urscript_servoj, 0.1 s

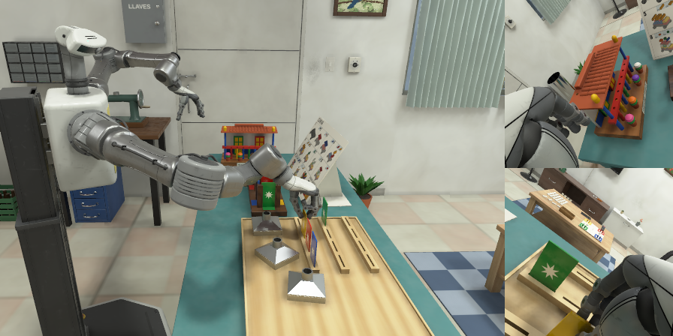R joints 47 79 -64 117 34 -66 88, 647 -425 98, 9 -4 -99, 91 -39 10, 10, tips 17 38 135, 26 65 135, 7 63 135, -11 44 71. L joints 92 96 -77 125 -104 74 -112, 512 332 266, 0 0 -100, -97 -26 0, 104, tips 9 10 133, 25 -112 135, 6 -113 135, -11 -113 131. Torso joints 693. Base. Camera 37 -1272 649, 42 84 -36, 90 -44 1
servoj([0.8259, 1.3866, -1.1089, 2.0422, 0.5943, -1.1597, 1.5403]) # right
rq_move(232) # right
set_thumb([0.017, 0.038, 0.135]) # right
set_index([0.026, 0.065, 0.135]) # right
set_middle([0.007, 0.063, 0.135]) # right
set_ring([-0.011, 0.044, 0.071]) # right
servoj([1.6044, 1.6700, -1.3451, 2.1762, -1.8094, 1.2835, -1.9479]) # left
rq_move(0) # left
set_thumb([0.009, 0.010, 0.133]) # left
set_index([0.025, -0.112, 0.135]) # left
set_middle([0.006, -0.113, 0.135]) # left
set_ring([-0.011, -0.113, 0.131]) # left
set_torso([0.693])
set_base([0.000, 0.000, 0.0000])

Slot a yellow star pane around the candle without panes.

servoj([0.8235, 1.3850, -1.1096, 2.0411, 0.5913, -1.1586, 1.5415]) # right
rq_move(253) # right
set_thumb([0.018, 0.043, 0.135]) # right
set_index([0.026, 0.061, 0.135]) # right
set_middle([0.007, 0.058, 0.135]) # right
